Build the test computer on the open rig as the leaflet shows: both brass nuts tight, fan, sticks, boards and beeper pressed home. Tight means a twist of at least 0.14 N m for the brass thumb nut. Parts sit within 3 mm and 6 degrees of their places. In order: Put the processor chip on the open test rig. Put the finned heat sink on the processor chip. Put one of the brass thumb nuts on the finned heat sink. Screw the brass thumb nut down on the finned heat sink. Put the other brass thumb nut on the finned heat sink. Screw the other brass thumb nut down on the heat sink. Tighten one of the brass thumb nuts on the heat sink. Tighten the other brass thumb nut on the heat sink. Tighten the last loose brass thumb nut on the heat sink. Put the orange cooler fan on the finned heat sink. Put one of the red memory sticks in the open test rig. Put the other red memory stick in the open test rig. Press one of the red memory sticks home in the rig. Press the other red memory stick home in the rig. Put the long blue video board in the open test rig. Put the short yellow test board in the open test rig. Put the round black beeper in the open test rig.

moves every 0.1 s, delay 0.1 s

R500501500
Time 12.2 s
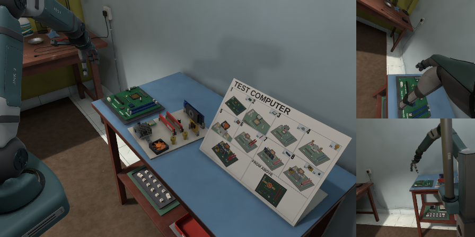C536 R407628513500600500507500600096t515488623i521606624m504606625e403537405

R500503500
R500508500e500507499
R500515500e500514499
R500522500e500520499
R500526500e500522501
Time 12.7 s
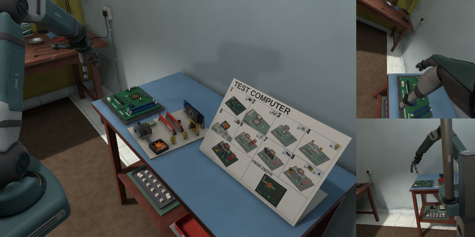C536 R407632513500600500507500600096t515488623i521606624m504606625e403540405

R501528499e500522501
R501525500e500521500
R500522500e500520499
R500520500e500520499
R500520500e500520498
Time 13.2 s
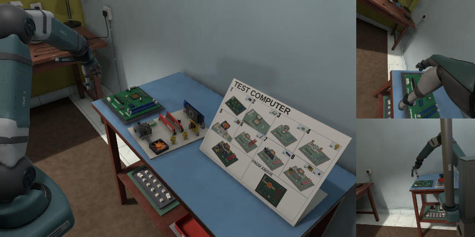C536 R407645513500600500507500600096t515488623i521606624m504606625e403551405

R500522500e500521499
R500522500e500521499
R500522500e500521499
R500521499e500521499
R500520499e500520498
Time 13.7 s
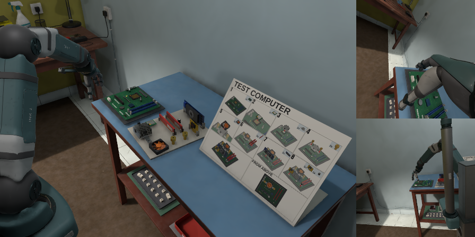C536 R407657513500600500507500600096t515488623i521606624m504606625e403565405

R500515500e500518497
hold
hold
hold
hold
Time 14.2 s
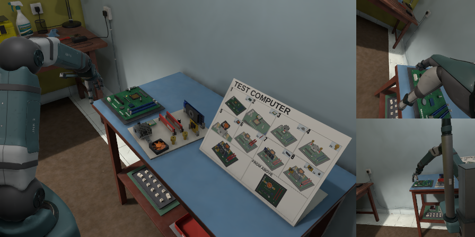C536 R407661513500600500507500600096t515488623i521606624m504606625e403570404

hold
hold
Ri499500500m500496500
Ri497500500m500476497
Ri496500500m501449480
Ri495500500m502445456
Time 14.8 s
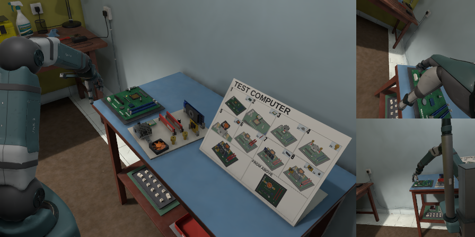C536 R407661513500600500507500600095t515488623i519606624m504590624e403570405

Rm502466457
Rm501488473
hold
Rm500499495
hold
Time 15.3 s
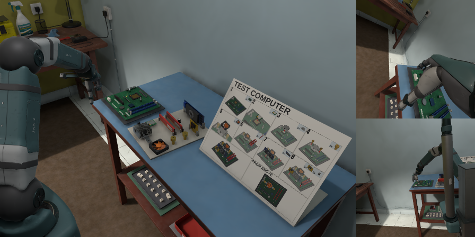C536 R407661513500600500507500600072t515488623i515605624m506544578e403570405

hold
Rm500500499
R498502500 B500500498
R497502500 B500500495
R496501500500499500500 B500500492
R495501500 B500500489
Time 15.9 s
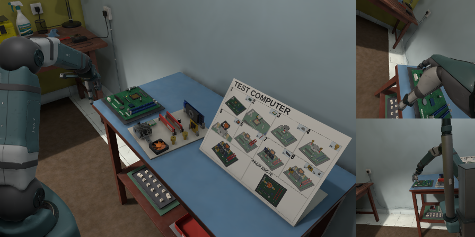C536 R407661513500600500508500600072t515488623i515605624m506544575e403570405

R492501501500499500500 B500500487
R489501501500498500500 B500500485
R486501501500497500500 B500500483
R484501501500497500500 B500500481
R482501502500497500500 B500500479
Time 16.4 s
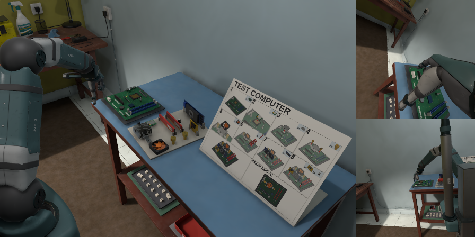C536 R411661512500600500509500600072t515488623i515605624m506544575e405570404

R479501503500497500500 B500500478
R477501503500496500500 B500500477
R476501502500496500500 B500500477
R474501502500496500500 B500500477
R473501503500496500500 B500500477
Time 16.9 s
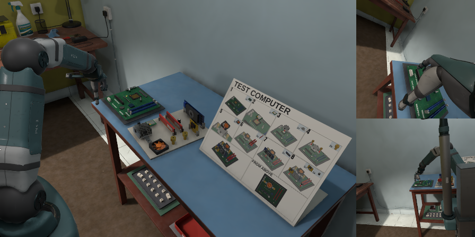C536 R414661512500600500511500599072t515488623i515605624m506544575e406570404

R473501503500495500500 B500500477
R474501503500495500500 B500500477
R474501503500496500500 B500500478
R474501503500496501500 B500500480
R475501503500496500500 B500500482
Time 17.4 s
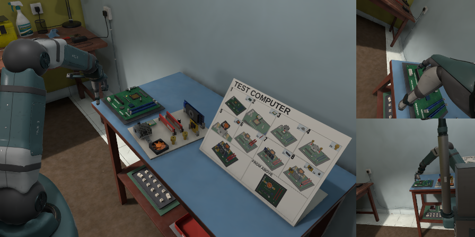C536 R414661512499600500511500599072t515488623i515605624m506544575e407571404

R476501502500496500500 B500500484
R478501502500496500500 B500500485
R480501502500497500500 B500500488
R483501502500498500500 B500500490
R485501502500498500500 B500500493
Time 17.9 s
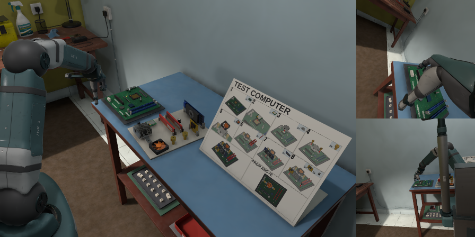C536 R412661512499600500510500600072t515488623i515605624m506544575e407571403

R488501501500498500500
R490501501 B500500499
R492501500500499500500
R495501500
R497501500
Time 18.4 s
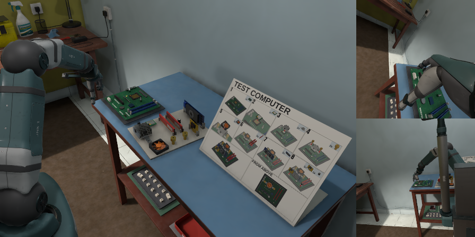C536 R409661512499600500508500600072t515488623i515605624m506544575e406571404

hold
R499501500500500500500
hold
hold
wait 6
R500501483
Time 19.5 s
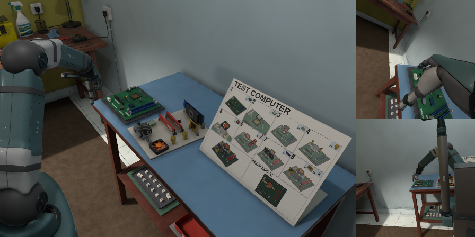C536 R408661512499600500507500600072t515488623i515605624m506544575e406571404

R499501466
R499499458
R499500461
R499502476
hold
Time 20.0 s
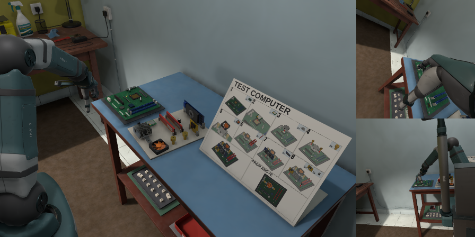C536 R407661496499600500507500600072t515488623i515605624m506544575e405564392

R500501500
hold
hold
hold
B500500498
B500500496
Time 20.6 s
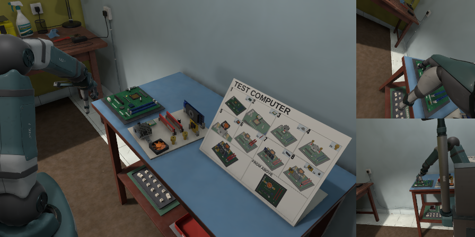C536 R407661495499600500507500600072t515488623i515605624m506544575e405563391

B500500495
hold
hold
hold
B500500500
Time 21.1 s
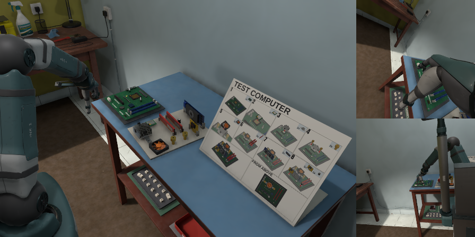C536 R408661495499600500508500600072t515488623i515605624m506544575e406563391

hold
hold
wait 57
R499501480t500502501i500496501
R499501461t500512502i500483502
R499500452t500512501i500483501
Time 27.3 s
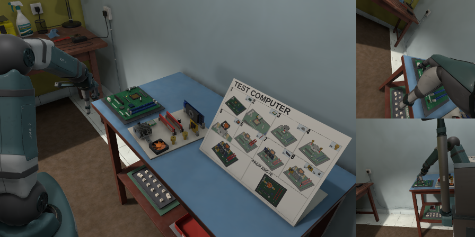C536 R408661492499600500508500600071t515488623i515604624m506544575e405562388

R499501453t500513500i500487500
R498501454t500508500i500489500
R498501456i500489500
R499501472t500503498i500495500
R500501490499500500500t500509499i500496500
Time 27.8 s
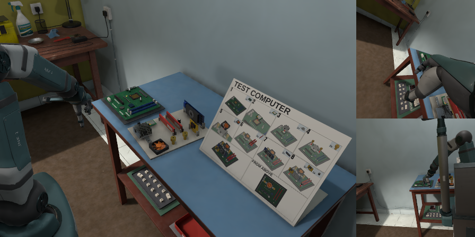C536 R407661467499600501508499600043t515504625i515581625m506544575e404556368

Rt500511500
Rt500504500i500494499
Rt501521497i502476495m500500497
Rt500503500i500501500m500500499
Rt500508499i500497500 B505500504
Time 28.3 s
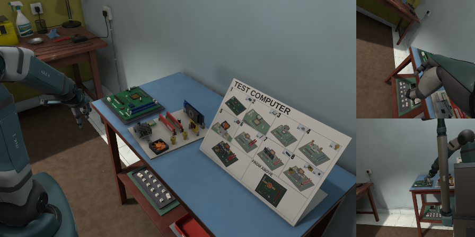C536 R407661465499600500508500600026t515516624i516570624m506544574e404556366

Rt499494501i499513502m500500502 B518500514
Rm500500501 B534501527
B547502537
R500502501i500502500 B553502541
B552502540
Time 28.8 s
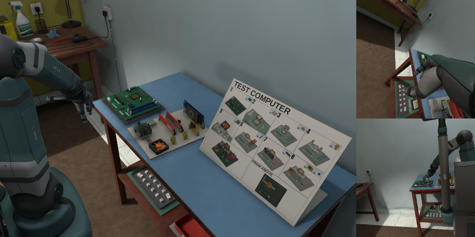C536 R409661473499600500501500600027t515518624i515576625m506544574e413556374

B544501535
B531501524
B514500511
R500500499 B503500500
B498500491
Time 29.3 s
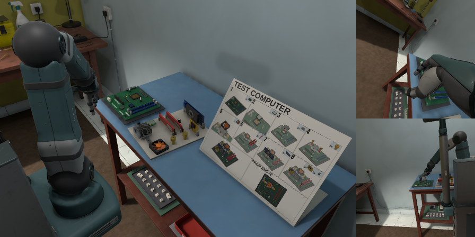C536 R411661487499600499491501600028t515517624i515577625m506544574e425556388

B499500483
B500500477
B500500471
B500500465
B500500459
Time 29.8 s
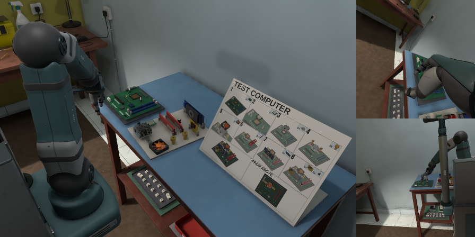C536 R419661486499600500497500600028t515517624i515577625m506544574e427556387

R501501500 B500500454
B500500448
B500500443
B500500438
B500500434
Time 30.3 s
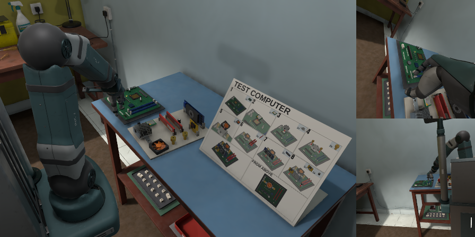C536 R440661484499600500515500599028t515517624i515577625m506544574e430556385

B500500430
R501501499 B500500426
B500500422
B500500419
B500500418
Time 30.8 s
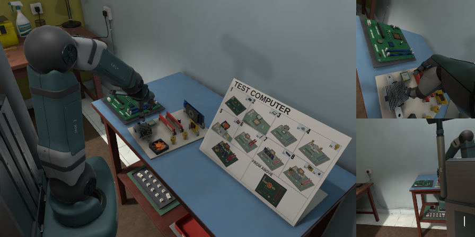C536 R474661471499600500543500590028t515517624i515577625m506544574e436556379

B500500416
R501501500 B500500414
B500500413
B500500413
B500500413
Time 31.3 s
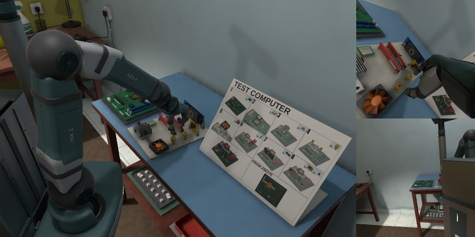C536 R501661451499600500567500574028t515517624i515577625m506544574e439556374

B500500413
B500500415
B500500417
B500500420
B500500422
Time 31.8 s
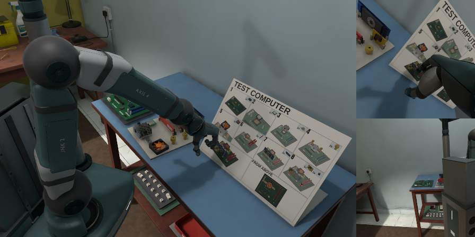C536 R524661420499600500587500550028t515517624i515577625m506544574e440556366

B500500425
B500500429
B500500433
R500501500 B500500438
B500500442
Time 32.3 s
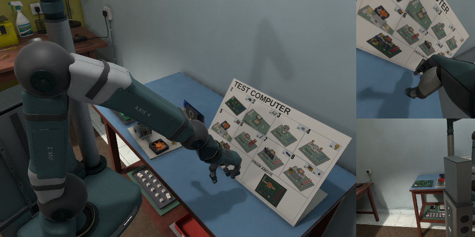C536 R534661388499600501597500525028t515517624i515577625m506544574e440556359

B500500448
B500500453
R499501500 B500500459
B500500464
R500501500 B500500471
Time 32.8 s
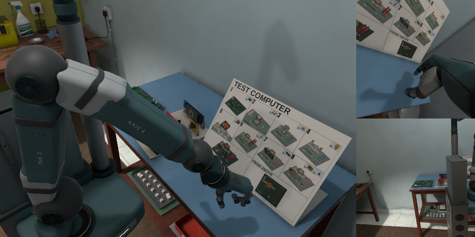C536 R537661366500600501600500506028t515517624i515577625m506544574e438556355

B500500477
B500500484
R500501501 B500500490
B499500497
B496500500
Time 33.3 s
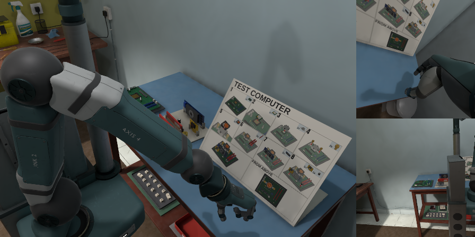C536 R536661357500600501600500498028t515517624i515577625m506544574e437556353

B491500501
B486500501
B480500501
B474500500
B469500500
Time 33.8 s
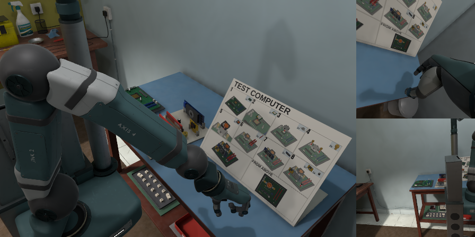C536 R533661361500600501600500498028t515517624i515577625m506544574e434556358

B464500500
B459500500
B455500500
B451500501
B446500501
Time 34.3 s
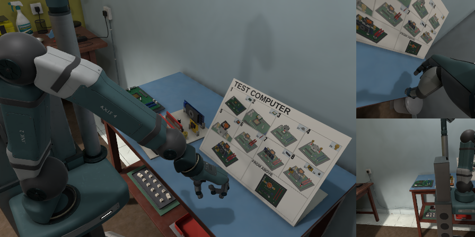C536 R521661377500600501600500498028t515517624i515577625m506544574e422556373

B442500501
B439500500
B436500500
B433500500
B430500501
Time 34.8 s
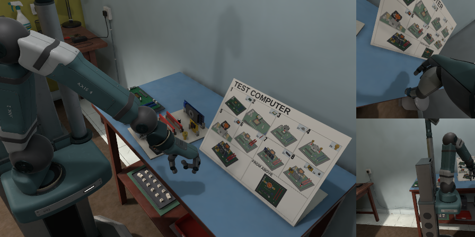C536 R502661402500600501600500499028t515517624i515577625m506544574e402556398

B428500501
B426500501
B425500501
B425500501
B425500501
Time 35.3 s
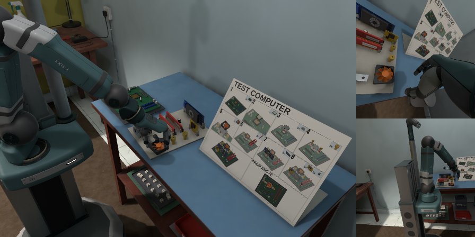C536 R478661433500600501600500499028t515517624i515577625m506544574e379556429

B424500500
B424500500
B425500501
B427500501
B429500501
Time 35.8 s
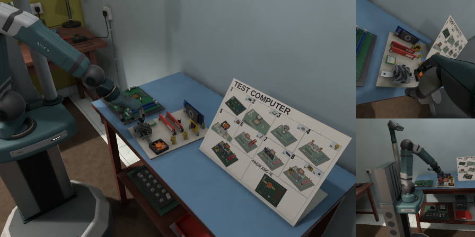C536 R453661464500600501600500499028t515517624i515577625m506544574e354556460

B431500500
B433500500
B435500501
B439500501
B443500501
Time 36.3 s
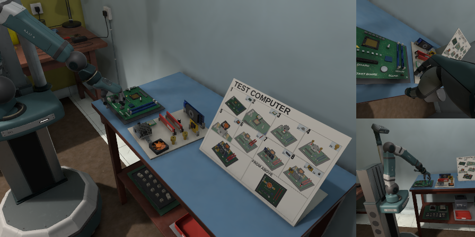C536 R430661493500600501600500499028t515517624i515577625m506544574e331556489

B446500500
B450500500
B455500500
B460500500
B465500500
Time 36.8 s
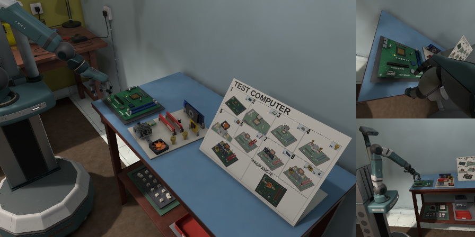C536 R413661516500600501600500499028t515517624i515577625m506544574e314556511

B469500501
B475500501
B480500500
B486500500
B491500500
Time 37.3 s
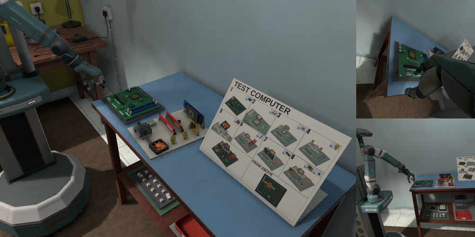C536 R403661528500600501600500500028t515517624i515577625m506544574e304556523

hold
hold
hold
hold
R503501498499499500500
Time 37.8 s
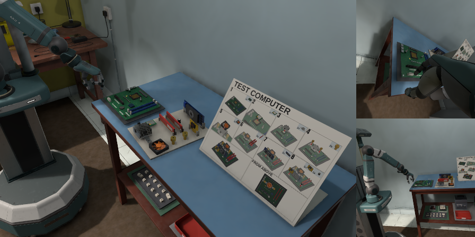C536 R402661529500600501600500500028t515517624i515577625m506544574e303556525

R518503488495496498500
R535504478491492495500
R544506473488491494500
R545505471487490494500
R545505471486490495500
